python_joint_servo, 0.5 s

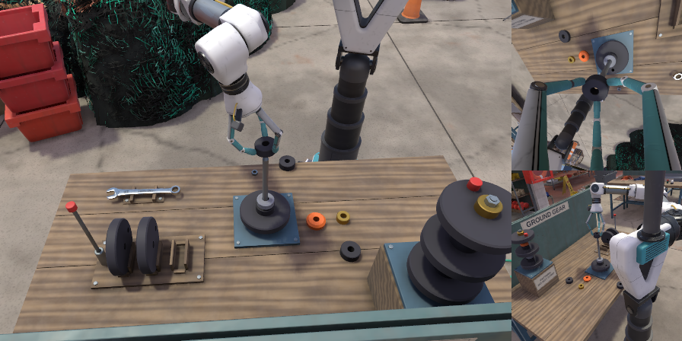R joints 95 45 -84 94 111 -95 161, 568 -177 316, -20 24 -95, -35 -92 -16, 48, tips 0 -32 199, 25 14 199, -27 16 199. Torso joints 395. Base. Camera 1241 9 971, -65 -20 -73, -28 96 -1
arm.servo_j([1.652, 0.781, -1.474, 1.642, 1.937, -1.653, 2.818])
arm.gripper.move(0.048)
arm.move_thumb(0.000, -0.032, 0.199)
arm.move_index(0.025, 0.014, 0.199)
arm.move_middle(-0.027, 0.016, 0.199)
torso.move(0.395)
base.move(0.000, 0.000, 0.000)

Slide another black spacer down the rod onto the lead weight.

arm.servo_j([1.572, 0.783, -1.498, 1.652, 1.873, -1.580, 2.794])
arm.gripper.move(0.034)
arm.move_thumb(0.000, -0.015, 0.195)
arm.move_index(0.002, 0.001, 0.191)
arm.move_middle(-0.005, 0.002, 0.192)
